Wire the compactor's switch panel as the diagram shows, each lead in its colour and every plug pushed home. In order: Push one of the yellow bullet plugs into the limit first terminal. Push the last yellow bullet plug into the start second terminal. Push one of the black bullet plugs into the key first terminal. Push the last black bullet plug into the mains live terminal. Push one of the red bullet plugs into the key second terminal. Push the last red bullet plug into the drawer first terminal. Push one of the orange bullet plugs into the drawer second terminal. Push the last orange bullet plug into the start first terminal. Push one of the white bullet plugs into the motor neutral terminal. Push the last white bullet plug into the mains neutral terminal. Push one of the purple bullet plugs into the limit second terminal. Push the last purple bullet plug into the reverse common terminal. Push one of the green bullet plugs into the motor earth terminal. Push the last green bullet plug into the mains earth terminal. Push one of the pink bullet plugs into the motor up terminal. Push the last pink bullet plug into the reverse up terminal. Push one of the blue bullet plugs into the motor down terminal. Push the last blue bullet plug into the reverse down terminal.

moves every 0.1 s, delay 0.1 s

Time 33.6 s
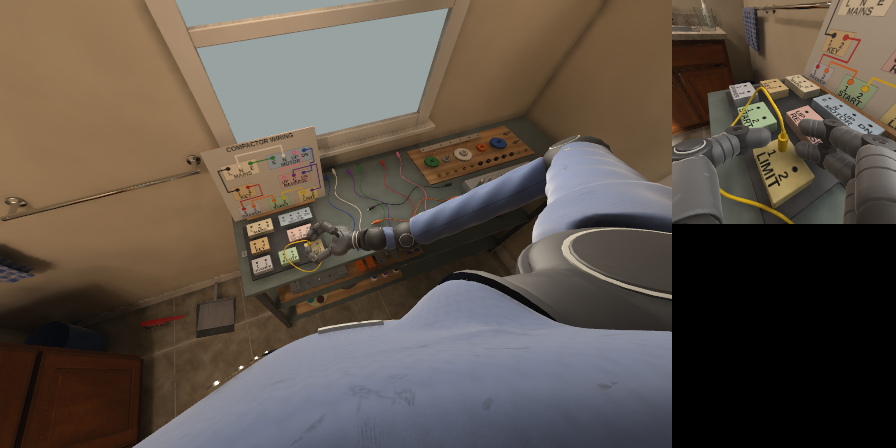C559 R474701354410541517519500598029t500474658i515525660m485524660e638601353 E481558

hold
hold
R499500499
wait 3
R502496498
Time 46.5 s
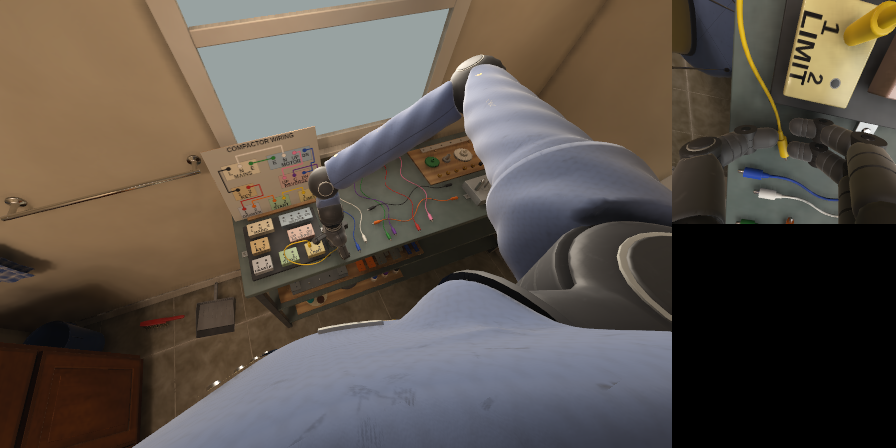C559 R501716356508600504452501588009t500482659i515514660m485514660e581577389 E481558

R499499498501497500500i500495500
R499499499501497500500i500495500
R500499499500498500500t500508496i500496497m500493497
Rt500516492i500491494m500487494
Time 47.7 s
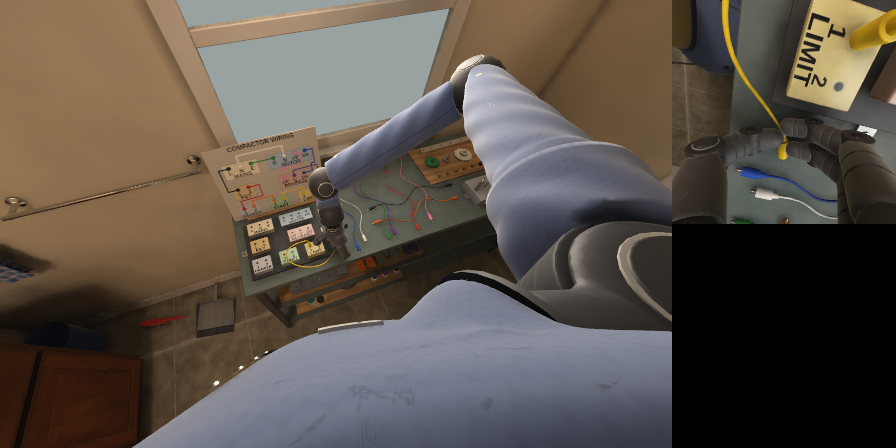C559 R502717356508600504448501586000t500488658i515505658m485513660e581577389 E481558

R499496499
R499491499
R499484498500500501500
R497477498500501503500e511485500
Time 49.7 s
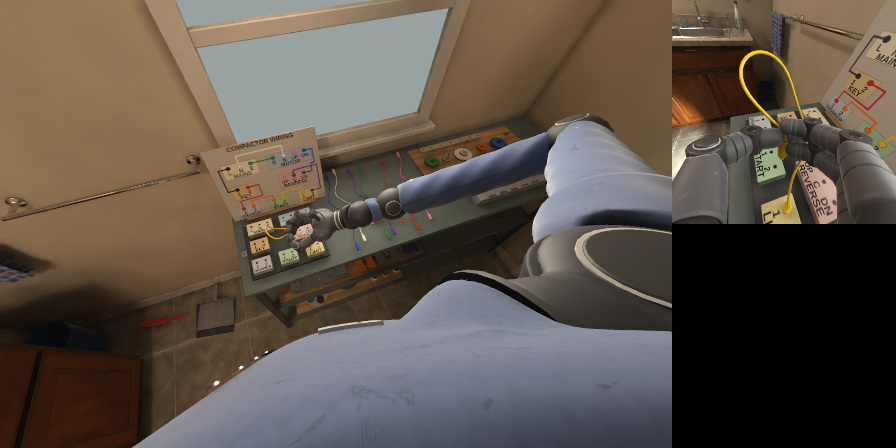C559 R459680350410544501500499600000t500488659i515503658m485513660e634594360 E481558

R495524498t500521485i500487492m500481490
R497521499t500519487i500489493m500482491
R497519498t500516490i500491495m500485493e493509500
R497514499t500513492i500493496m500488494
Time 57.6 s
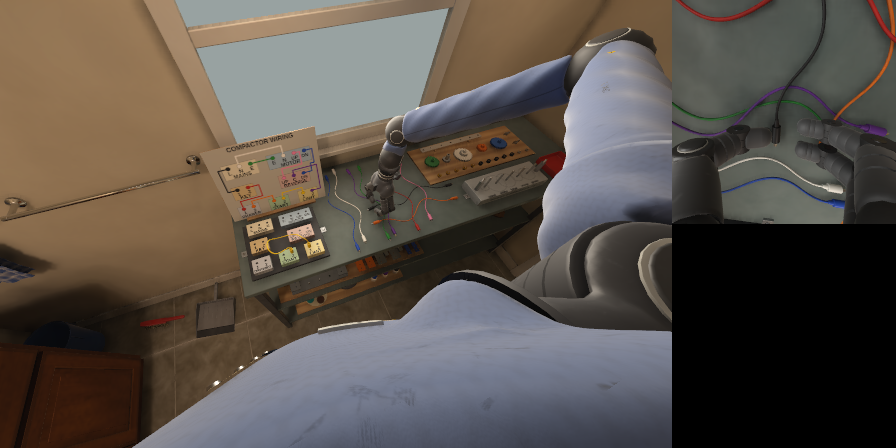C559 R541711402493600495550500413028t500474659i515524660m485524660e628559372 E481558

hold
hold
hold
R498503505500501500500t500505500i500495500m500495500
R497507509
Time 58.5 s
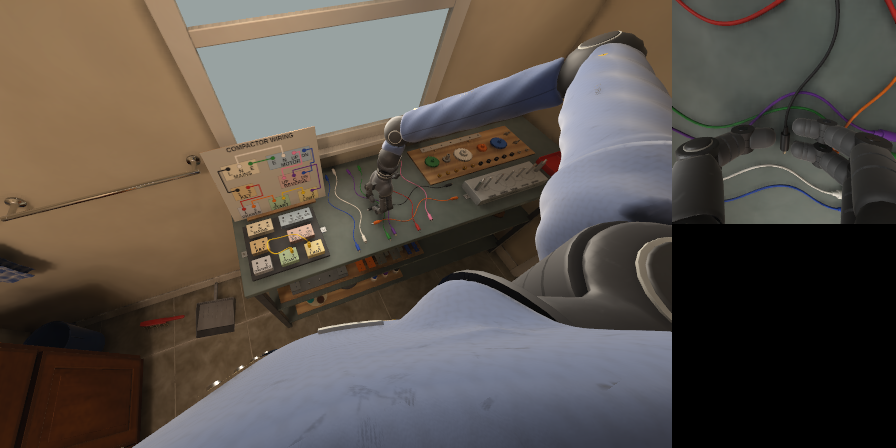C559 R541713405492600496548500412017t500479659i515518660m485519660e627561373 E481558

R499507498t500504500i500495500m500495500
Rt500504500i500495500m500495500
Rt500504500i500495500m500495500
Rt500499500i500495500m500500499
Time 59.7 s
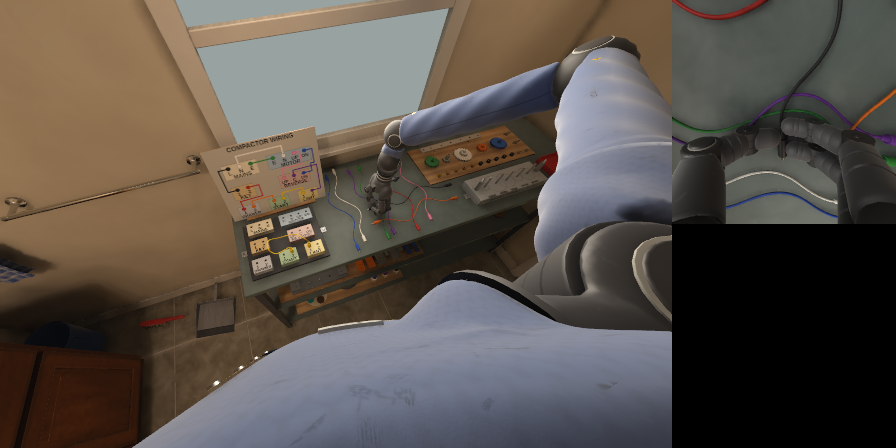C559 R541717405492600496548500412003t500484658i515506660m485513660e626563374 E481558

Ri500498499
R499499499
hold
hold
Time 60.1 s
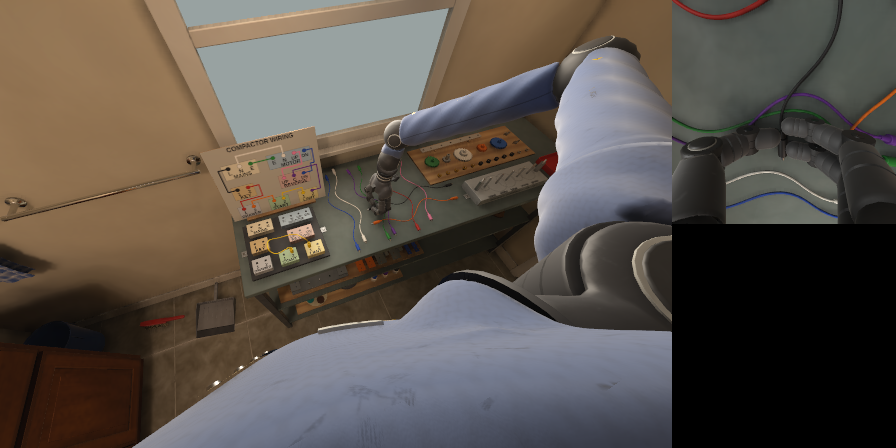C559 R541717405492600496548500412003t500484658i515506660m485513660e626563374 E481558

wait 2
R499495499
R500491499
R500484499500501500500t500503499m500497499
R501477499500503499500m500496499
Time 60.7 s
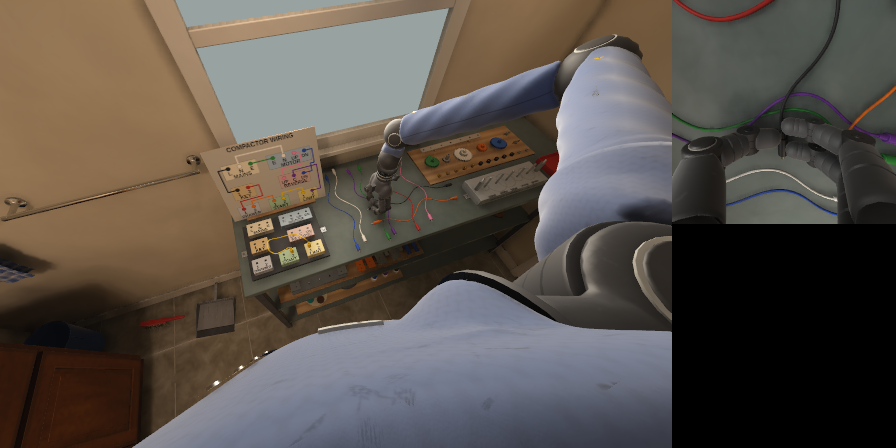C559 R541715405492600496548500412002t500485658i515506660m485513660e627562373 E481558

R504470499500509498500t500504498i500497498m500496498
R509465501500516498500t500505498i500496498m500495498e513483493
R515460502500525497500
R519458503500532496500t500506497i500496498m500494497
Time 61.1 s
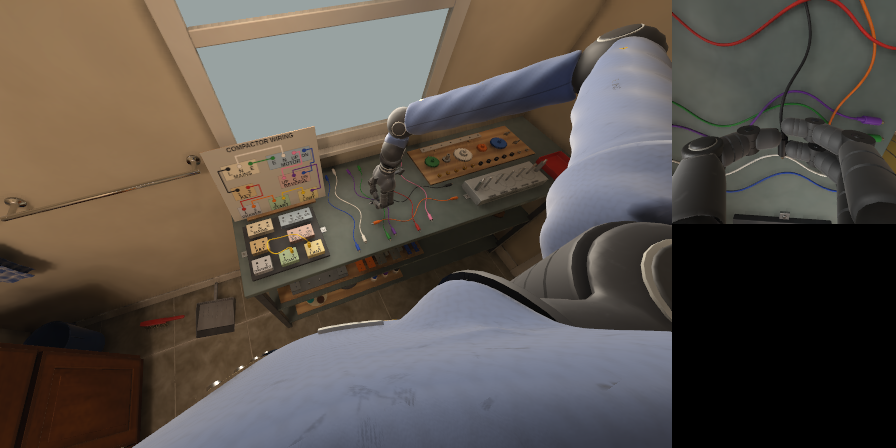C559 R543703405493600497536500407002t500485658i515506660m485513660e631556371 E481558

R521457504500536495500t500506497i500495498
R521460504499537495500t500507496i500495497
R519464504499537497500i500495497m500493496e514489490
R518469505498538498500t500508496i500494497
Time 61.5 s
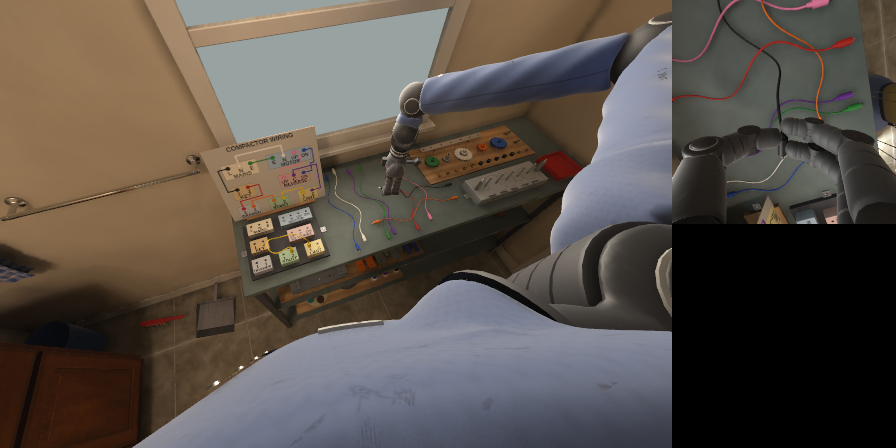C559 R551688407497600499493499400001t500486659i515505660m485513661e640549365 E481558

R518473506497539498500m500492496
R518478506496538499500t500509495i500494496
R517479506495537499500i500493496m500491496e509496492
R517479506495537499500t500510494m500490495
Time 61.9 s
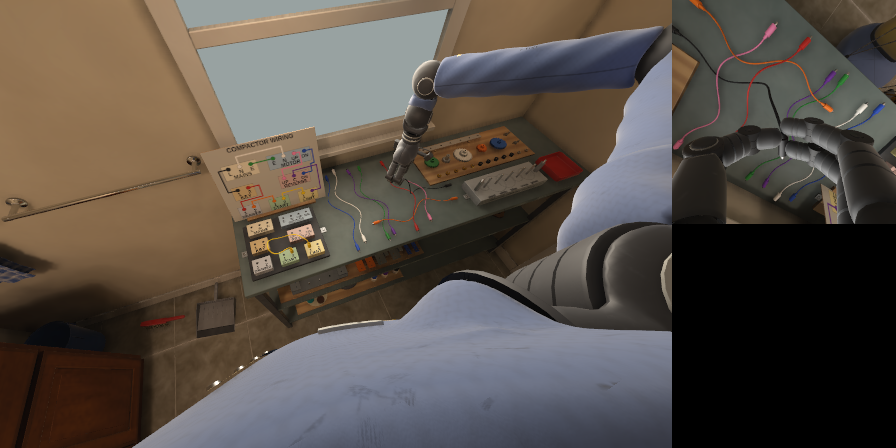C559 R559676410498600497440497420001t500486659i515505660m485513661e647547359 E481558

R516478507495538498500i500492495
R516478506495538497500t500511494
R516479506495537497500t500511493i500492495m500489494
R516479506494536497500t500512493i500491495
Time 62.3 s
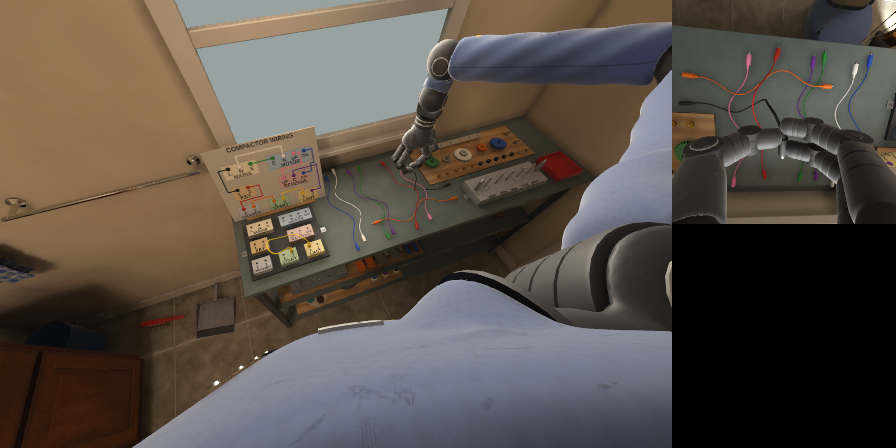C559 R567667413496600491406493466000t500486659i515505660m485513661e650546356 E481558

R517476506494535497500m500488494e503492496
R517471507494534497500
R518465507495529498500t500513492i500490494m500487494
R518460506495525500500
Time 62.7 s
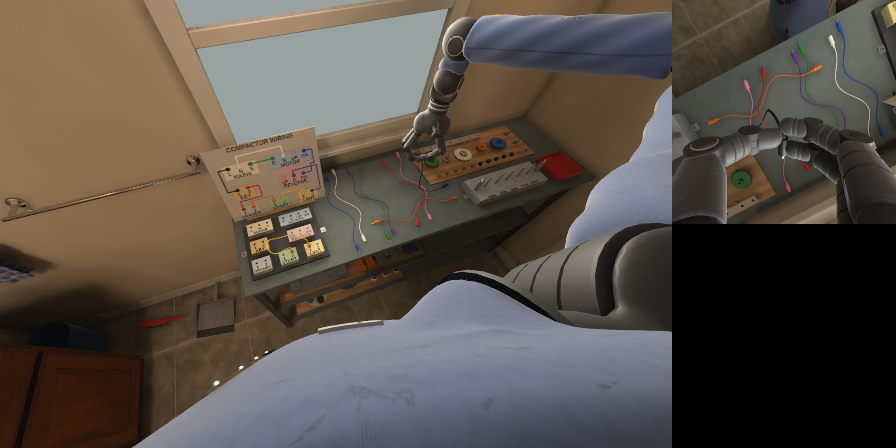C559 R575656417493599485403497525000t500486659i515504660m485513661e653543353 E481558

R515459505496519501500t500515491i500489493m500486492e506487492
R513461504496514502500e505480493
R511463504497511502500e503476494
R511464504497511502500t500516490i500488493m500485492e501474495
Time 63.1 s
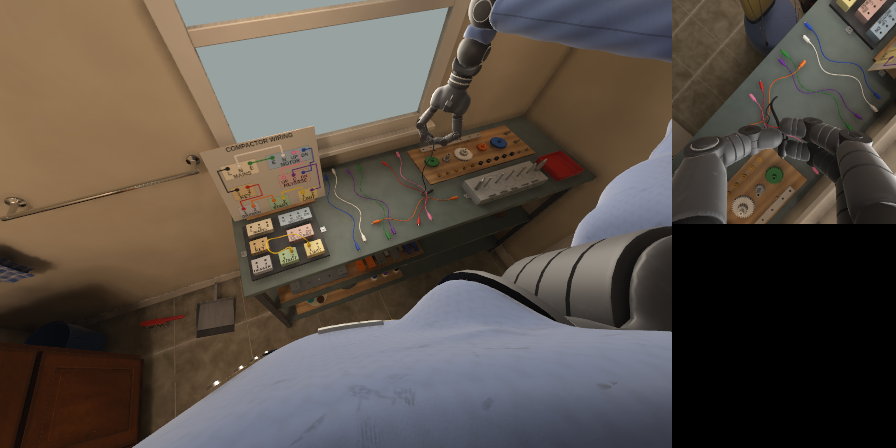C559 R582639420486597482415498553000t500486659i515504660m485512661e657537348 E481558

R511465504496511502500e500474495
R512463504496511502500t500517489i500487492m500484491e499473495
R512463504496511502500e497471496
R512462504496511502500t500518488i500487491m500483490e496470496
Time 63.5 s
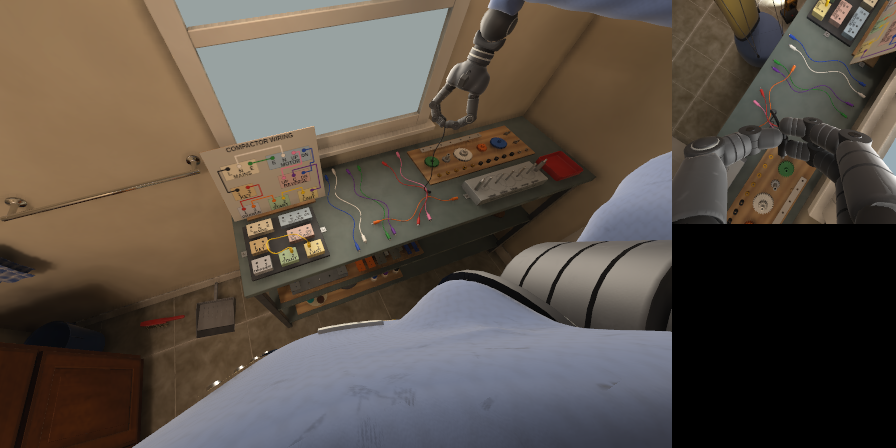C559 R587626422480596480424497565000t500487659i515504660m485512661e659526344 E481558

R510468503496510501500e495475498
R507476501497507501500t500519487i500486490m500482490e495482500
R503485500498504500500e495489502
Re496496503
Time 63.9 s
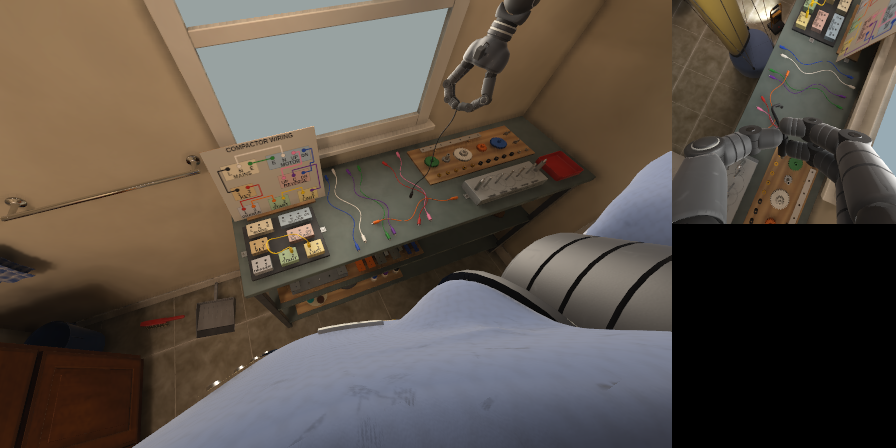C559 R592611424473594479436499577000t500487659i515504660m485513661e658515342 E481558

R499498499t500520486i500485490m500481489
hold
Rt500521485i500484489m500480488
hold
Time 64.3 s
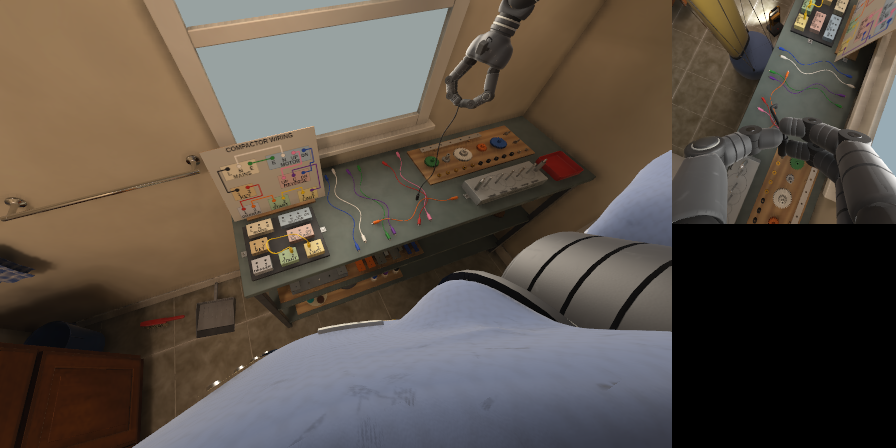C559 R593610424474594478437500578000t500487659i515503660m485513662e657514342 E481558

hold
R499498497
hold
hold
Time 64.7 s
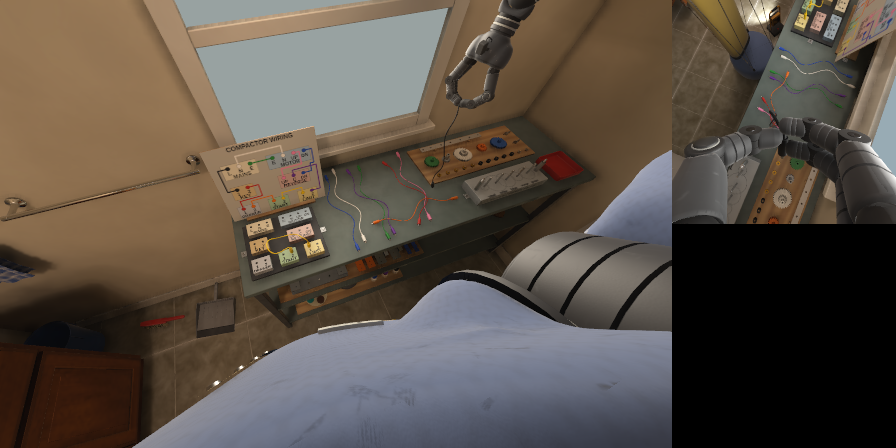C559 R593610424474594478437500577000t500487659i515503660m485513662e658514342 E481558

hold
R498498498
hold
hold
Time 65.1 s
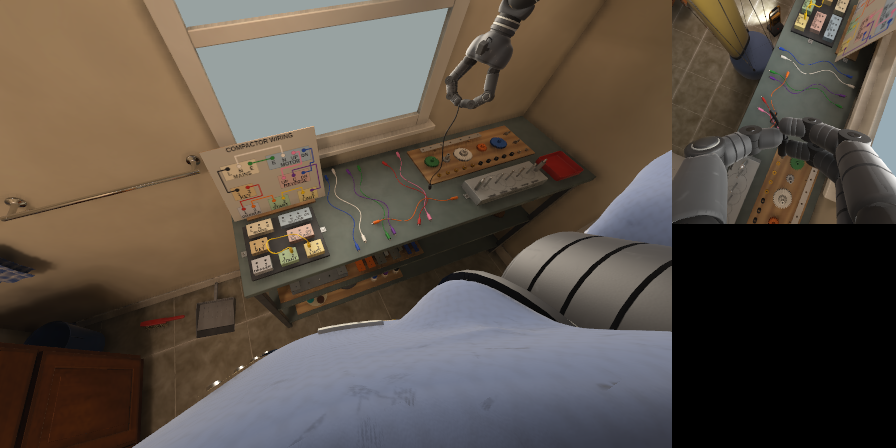C559 R593610424474594478437500577000t500487659i515503660m485513662e658514342 E481558

hold
hold
hold
hold
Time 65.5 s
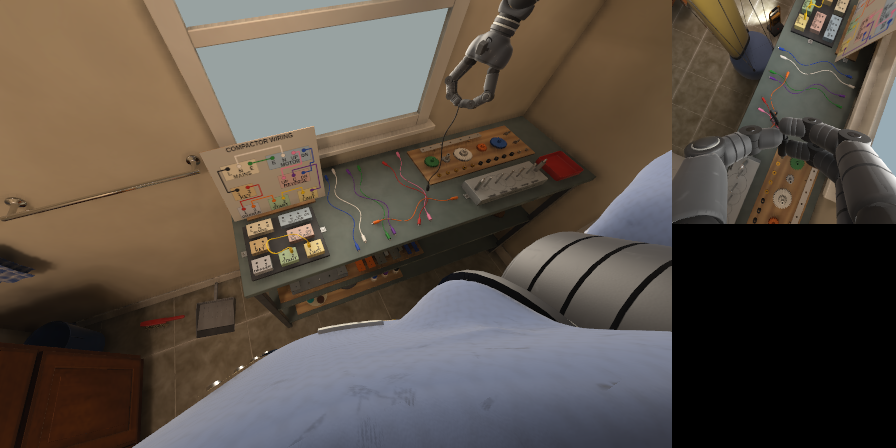C559 R592610424474594478437500577000t500487659i515503660m485513662e658514342 E481558

hold
hold
hold
hold
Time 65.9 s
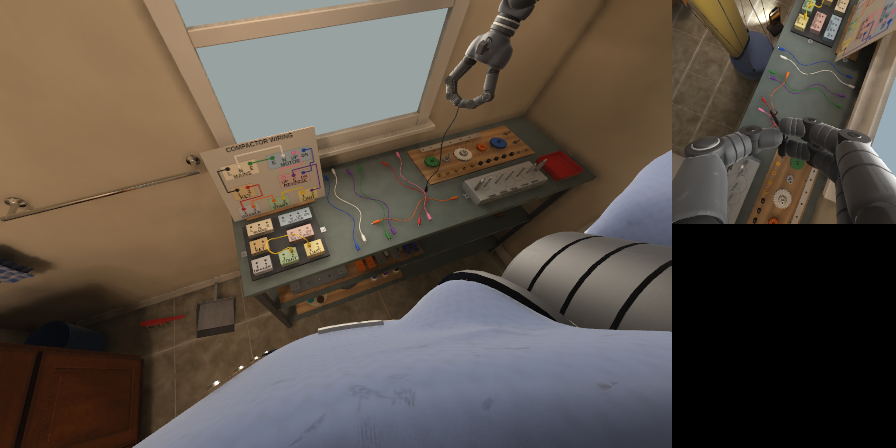C559 R592610424474594478437500577000t500487659i515503660m485513662e658514342 E481558

hold
hold
hold
hold
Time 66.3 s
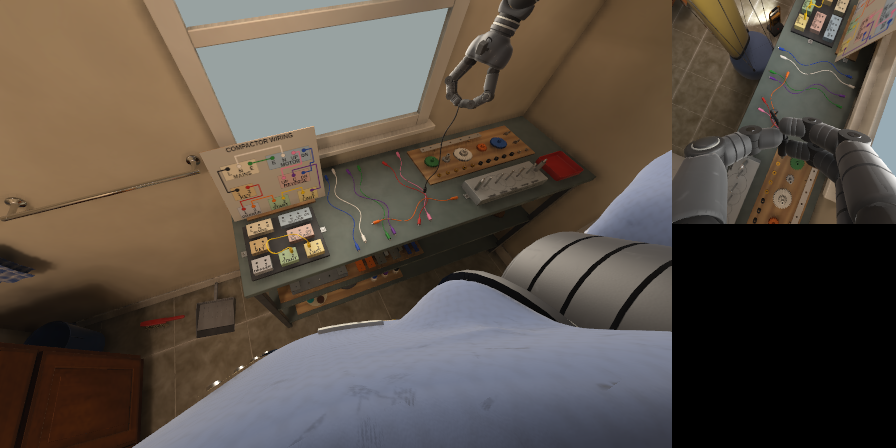C559 R592610424474594478437500577000t500487659i515503660m485513662e658514342 E481558

hold
hold
hold
hold
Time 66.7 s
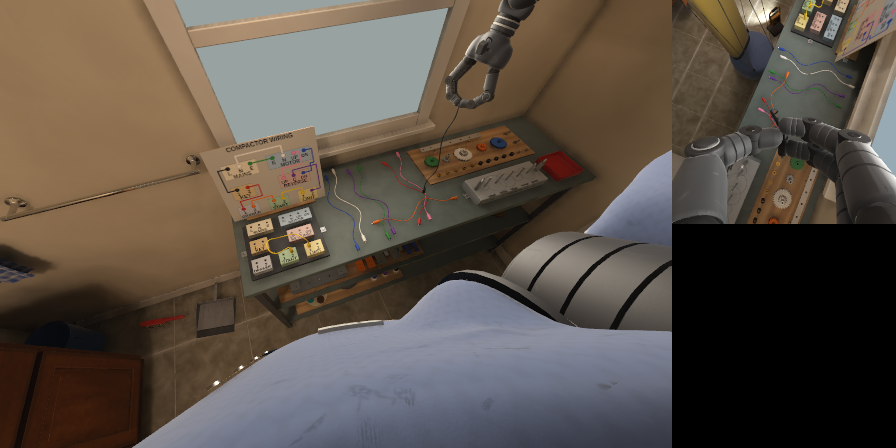C559 R592610424474594478437500577000t500487659i515503660m485513662e658514342 E481558

hold
hold
hold
hold
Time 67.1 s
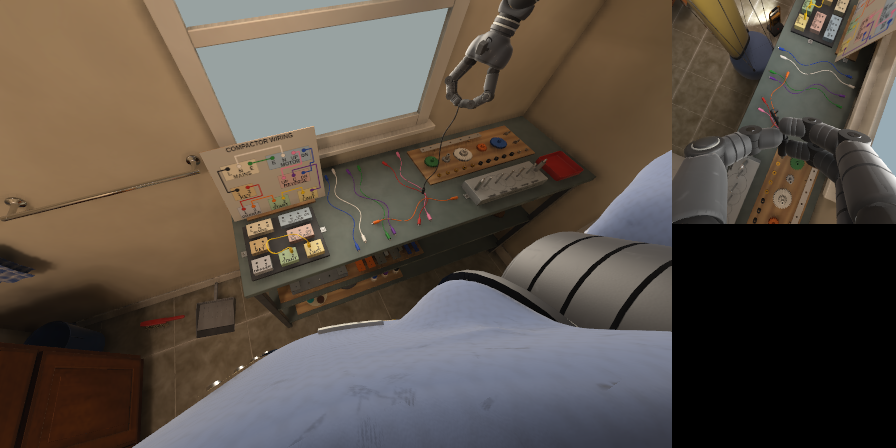C559 R592610424474594478437500577000t500487659i515503660m485513662e658514342 E481558

hold
hold
hold
hold
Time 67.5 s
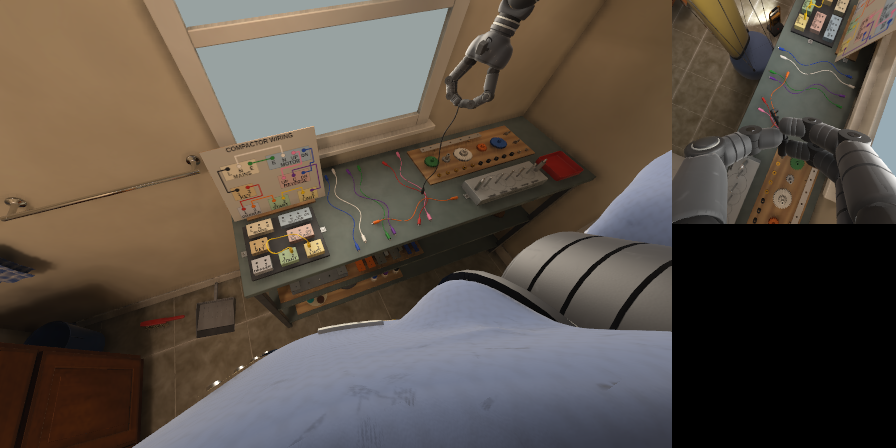C559 R592610424474594478437500577000t500487659i515503660m485513662e658514342 E481558

hold
hold
hold
hold
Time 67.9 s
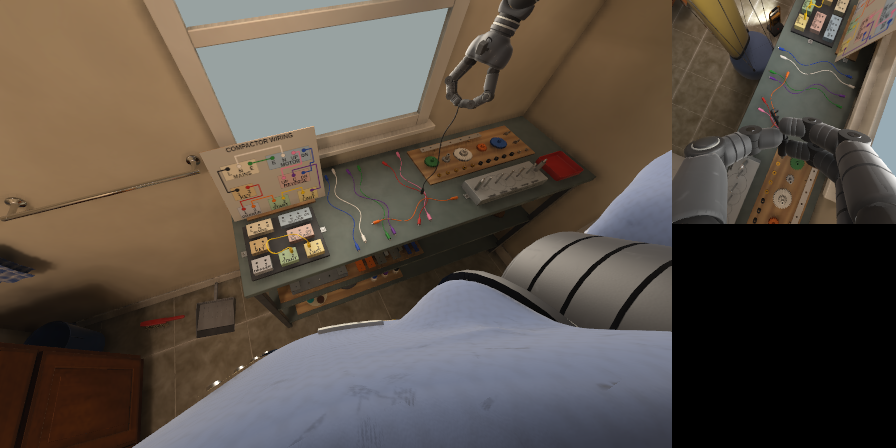C559 R592610424474594478437500577000t500487659i515503660m485513662e658514342 E481558

hold
hold
hold
R492499497500501502500
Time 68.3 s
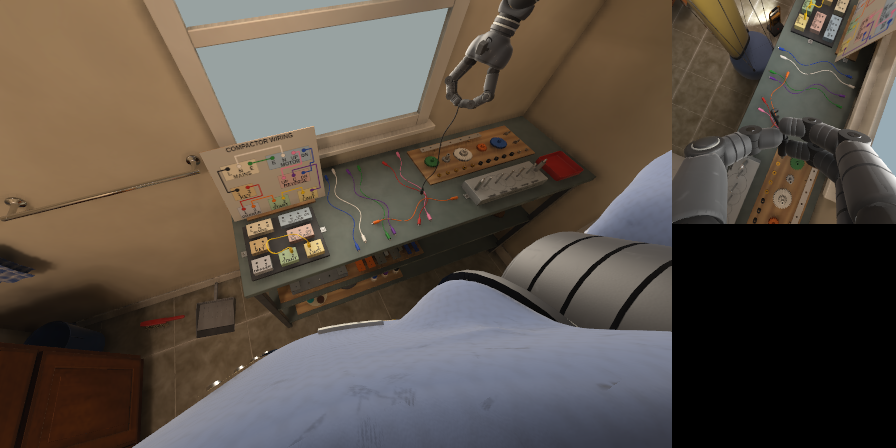C559 R592610424474594478437500577000t500487659i515503660m485513662e658514342 E481558

R483500495499503505500
R471503492497504508500
R461505489496506511500e503513501
R452505487494508513500e504514500
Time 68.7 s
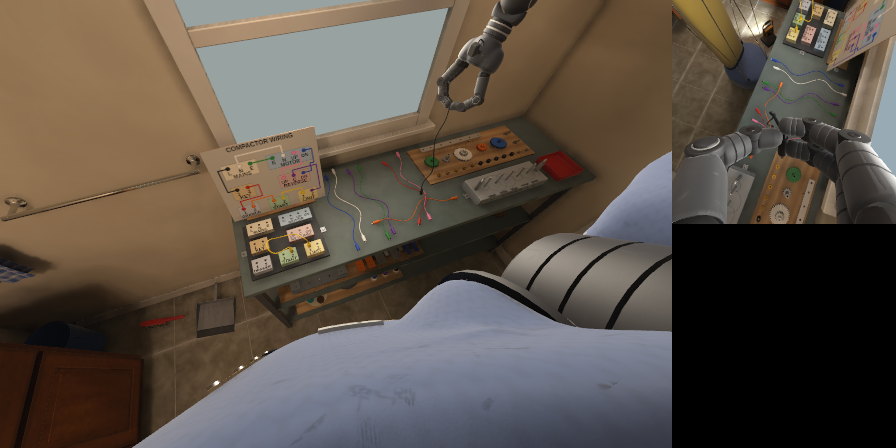C559 R585611423467592477440498580000t500487659i515503660m485513662e658517342 E481558

R446506486493508515500e506519499
R443507486493508516500e507524499
R443507486493508517500e509527497
R444507486492508517500e508527498
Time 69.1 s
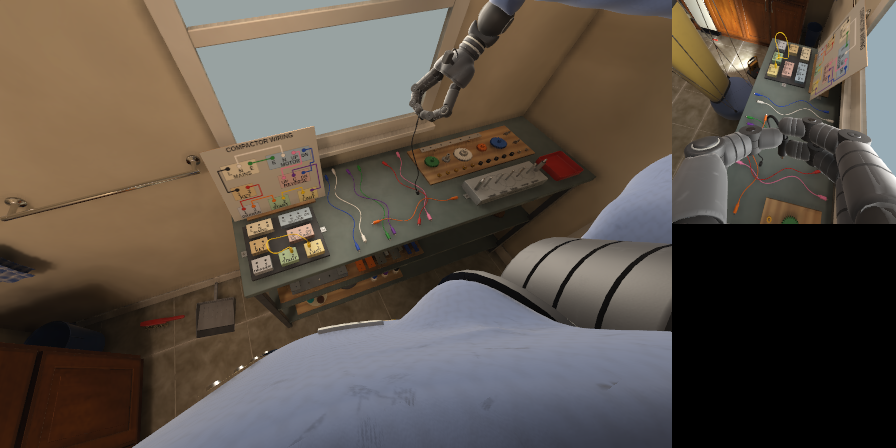C559 R563614418448581473449495586000t500487659i515503660m485513662e660523342 E481558

R445507485492508516500e505527499
R443507485491508516500e503526501
R444508485492508516500e503526500
R446512484493510512500e502524500
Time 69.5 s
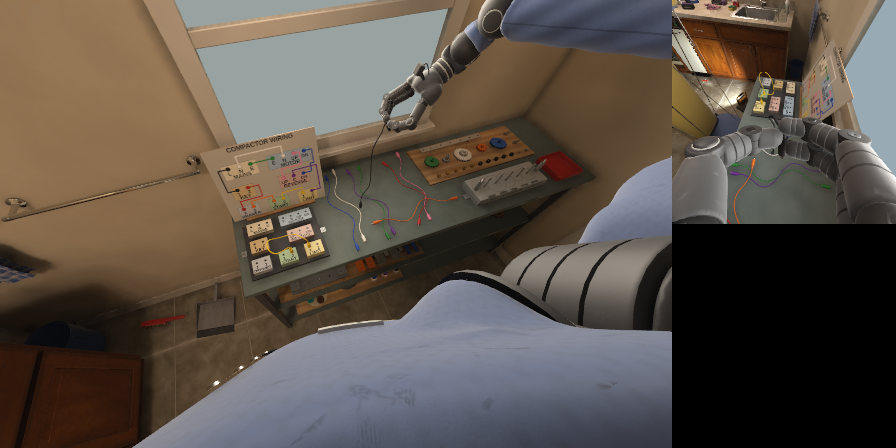C559 R538617412429564471460497591000t500487659i515503660m485513662e661533342 E481558

R448515482494513507500e502523499
R450519478497517500500e503517498
R453525475499520494500e500512500
R456527474500523491500e499509503
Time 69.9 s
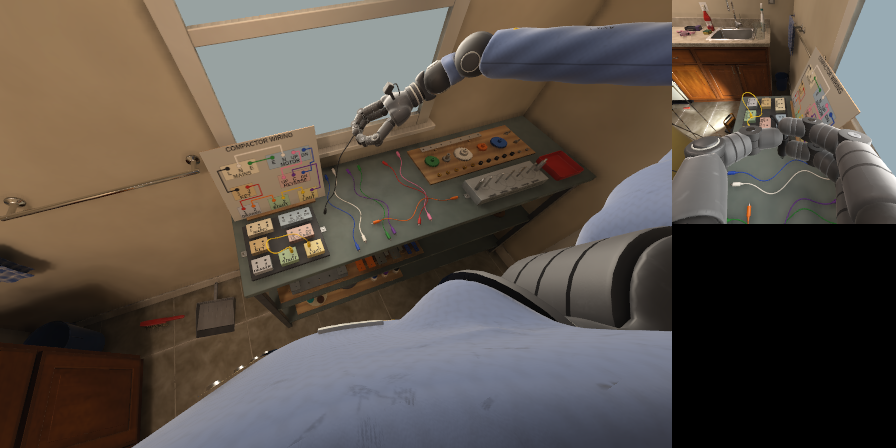C559 R513625404419556482480503598000t500487659i515503660m485513661e661541343 E481558

R458529474501524491500e495509508
R466522479502521493500e493508510
R474517484502516496500e490505511
R479516486502514497500
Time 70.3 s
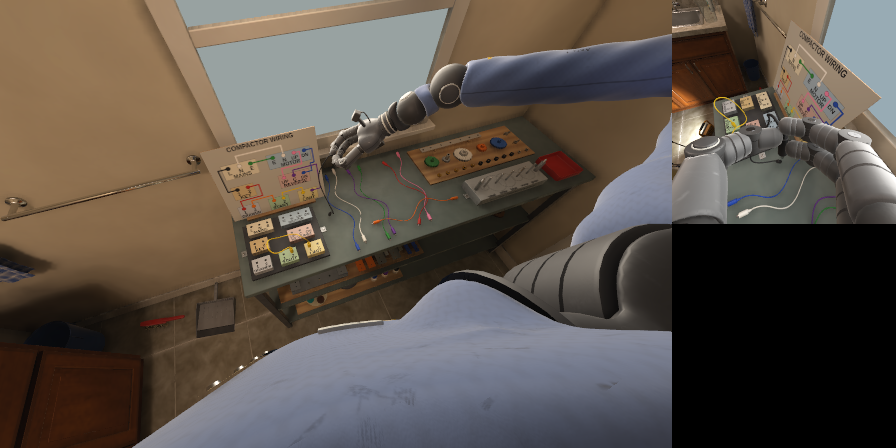C559 R497637395424565506511503599000t500487659i515503660m485513661e658544348 E481558

R479515486502513497500e489512513
R483510488502510498500e493520507
R488505492501505499500e499526501
R493502495500503500500e504530495
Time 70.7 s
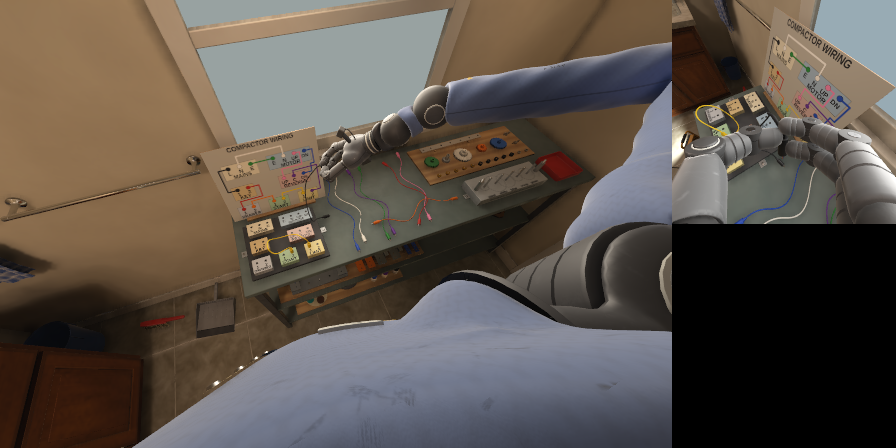C559 R490643391429567520527500596000t500487659i515503660m485513661e653548353 E481558

R496501497501502500500e504529493
R498502497501502500500e507527491
R497502496501502500500e503527492
R494501496501502500500e502529493
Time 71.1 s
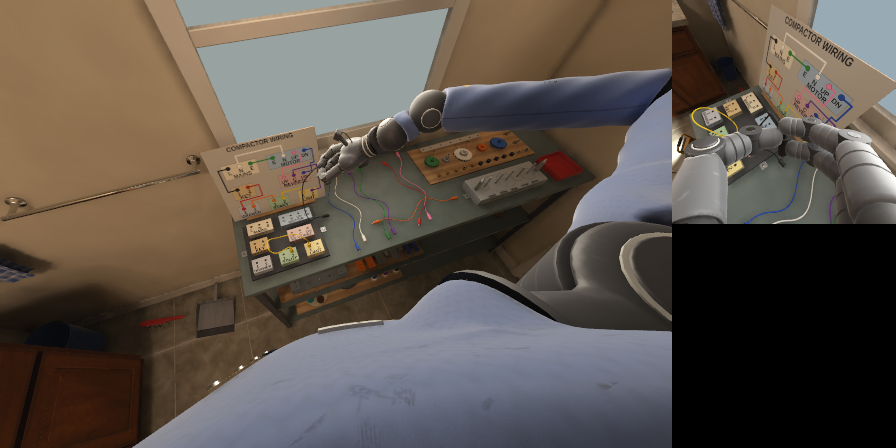C559 R489644390430567522530500595000t500487659i515503660m485513661e654560352 E481558

R493501496501502500500e501530493
R495501496500502500500e502530491
R498501497500503500500e502527490
R497501497e501529490
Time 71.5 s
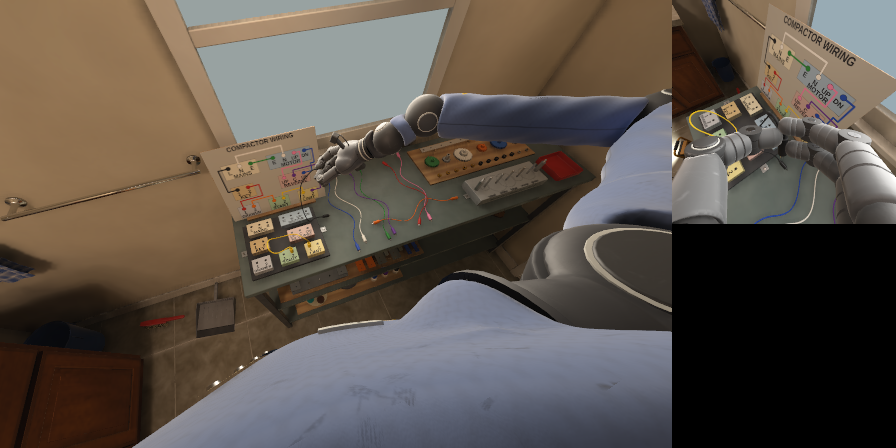C559 R487645389430567524533499595000t500487659i515503660m485513661e654573350 E481558

R494501496501502500500e498532491
R494502496501502500500e497531491
R495502497501503500500e497530490
R497501497501503500500e496531488
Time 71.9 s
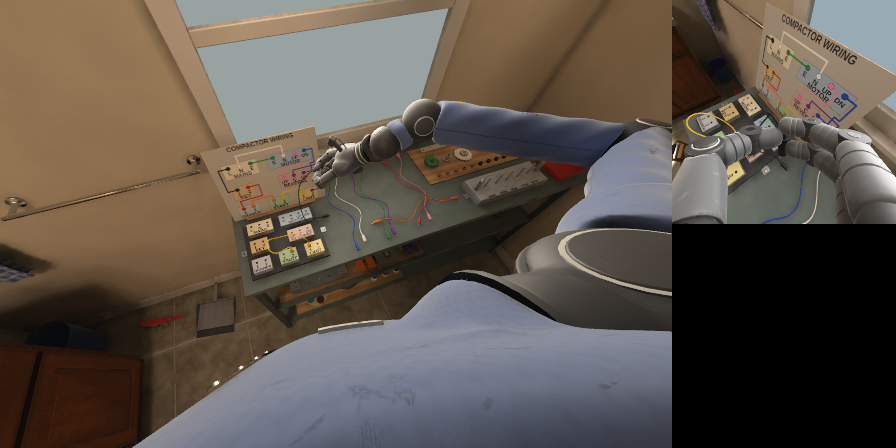C559 R485646389431567527535499594000t500487659i515503660m485513661e652586347 E481558

R496501496e495530489
R494501496501502499500e493531491
R493501496e491532491
R495501497501503500500e492532488
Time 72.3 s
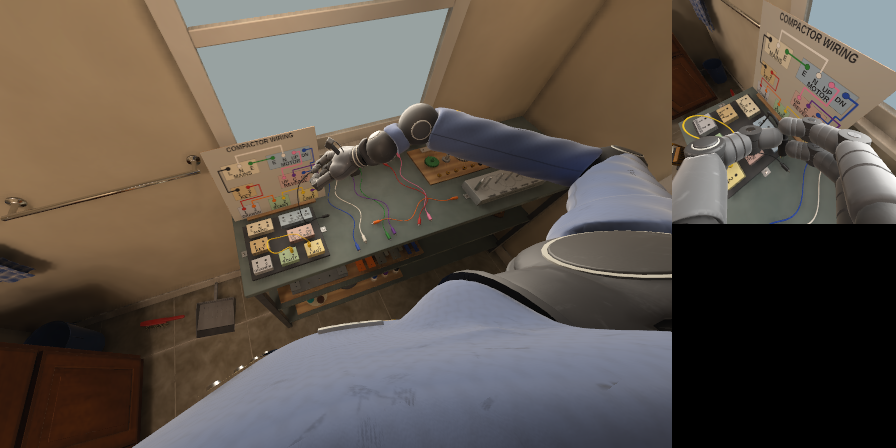C559 R483647388432567530539498592000t500487659i515503660m485513661e649600343 E481558

R497502497501503500500e493531486
R496501496e490531487
R495501496500502500500e488531487
R494502496500503500500e486531488
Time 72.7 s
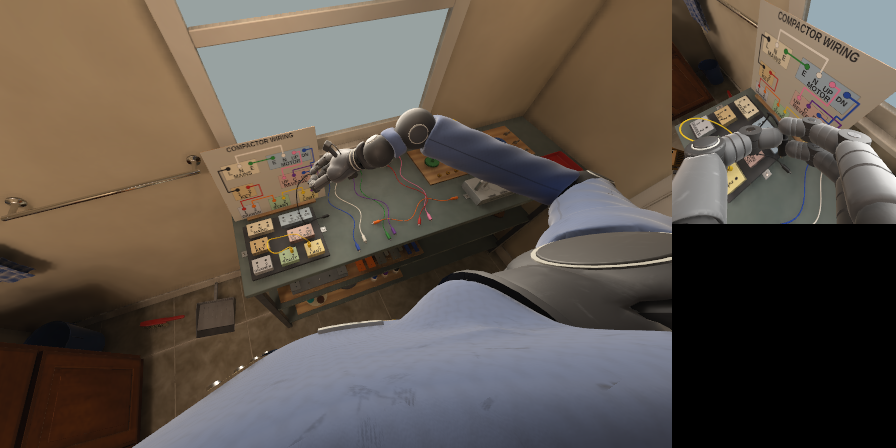C559 R482648387433567532541498591000t500487659i515503660m485513661e644614339 E481558

R495502496501503499500e486531487
R495503496501504499500e483536484
R491506493502506500500e474548476
R485510490502509501500e469552473
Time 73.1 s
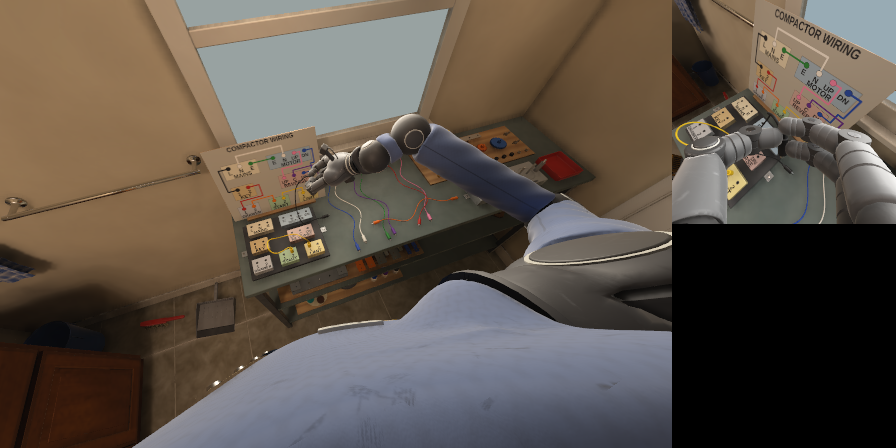C559 R481650386435567536546497589000t500487659i515503660m485513661e637628333 E481558

R483511490502510501500e473542477
R483510490503510501500e479529480
R483511489503510501500e482527479
R485509490503508501500e484525478
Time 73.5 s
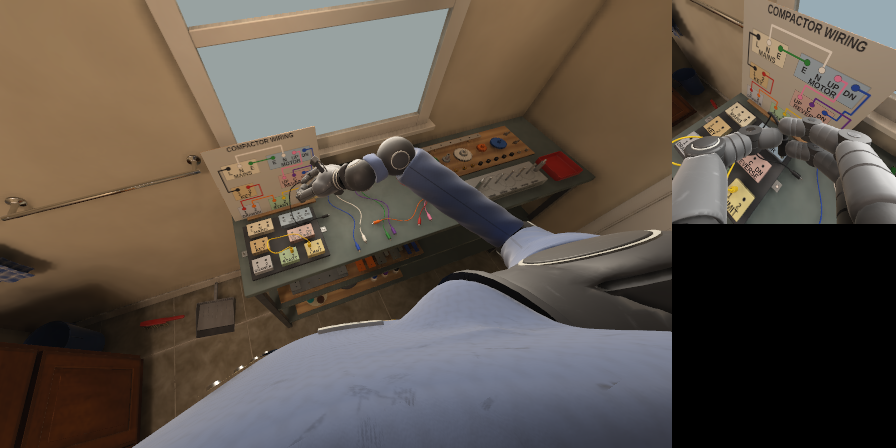C559 R474655383440565547558495581000t500487659i515503660m485513661e625647324 E481558

R488507492502506501500e488522477
R490505493502505502500e491518474
R490504494502505502500
R490504493502505502500
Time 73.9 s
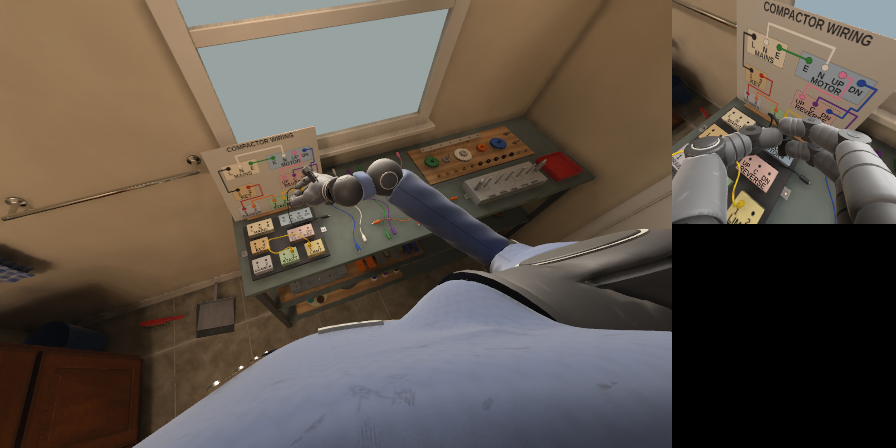C559 R470658381443563553564495576000t500487659i515503660m485513661e619657316 E481558

R490504493502505502500
R490504493503505502500
R490504494503505502500e488522457
R491504494502505501500e484523456
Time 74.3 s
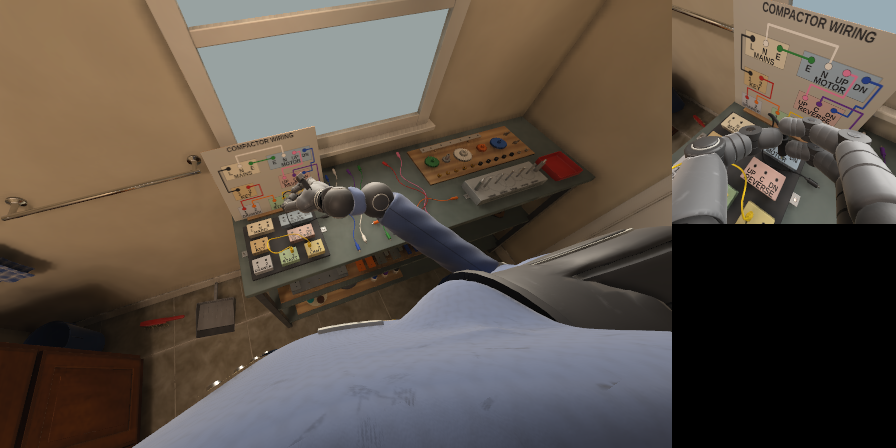C559 R466661378446560559570495571000t500487659i515503660m485513661e614666303 E481558

R490503495503505502500e482521457
R491504495503505502500e483519459
R492505495503505502500e481516465
R492504495503505503500e480513471
